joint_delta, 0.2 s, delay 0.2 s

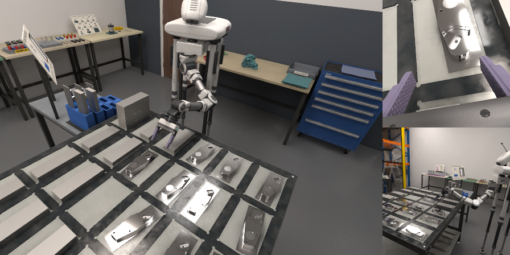R joints -53 65 64 87 124 67 -9, 946 100 78, 68 -18 -71, -25 -97 1, 91. Torso joints 676. Base. Camera 1751 502 820, -78 -23 -58, -32 94 6

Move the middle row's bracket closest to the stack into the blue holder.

R652566480292495437516500
